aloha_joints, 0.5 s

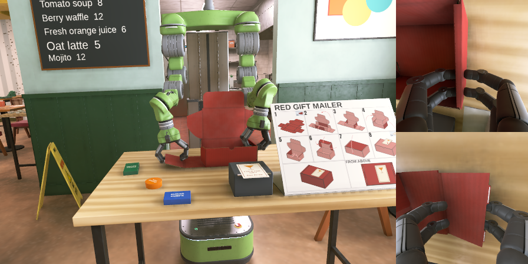R joints 8 -25 77 38 45 -112 116, 464 -216 14, 0 16 -99, 3 -99 -16, 47, tips 18 -32 131, 18 32 131, -18 31 131, -18 -31 131. L joints -5 -10 47 69 59 -132 -33, 486 120 52, 1 -18 -98, -2 98 -18, 5, tips 18 9 128, 18 -12 129, -18 -11 129, -18 10 129. Torso joints 720. Base. Camera 1500 -174 368, -97 6 -22, 7 100 -4
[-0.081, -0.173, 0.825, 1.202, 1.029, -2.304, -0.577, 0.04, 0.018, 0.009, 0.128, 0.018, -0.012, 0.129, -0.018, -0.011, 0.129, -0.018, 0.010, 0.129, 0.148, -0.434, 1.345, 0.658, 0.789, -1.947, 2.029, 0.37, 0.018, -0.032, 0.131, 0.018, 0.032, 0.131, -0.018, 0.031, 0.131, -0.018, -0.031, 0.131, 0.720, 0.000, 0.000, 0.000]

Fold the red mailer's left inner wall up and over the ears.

[-0.079, -0.165, 0.809, 1.193, 1.028, -2.288, -0.592, 0.00, 0.018, -0.001, 0.121, 0.018, 0.006, 0.117, -0.018, 0.011, 0.115, -0.018, -0.009, 0.116, 0.028, -0.539, 1.604, 0.686, 0.934, -2.191, 2.314, 0.37, 0.018, -0.032, 0.131, 0.018, 0.031, 0.131, -0.018, 0.031, 0.131, -0.018, -0.032, 0.130, 0.719, 0.000, 0.000, 0.000]
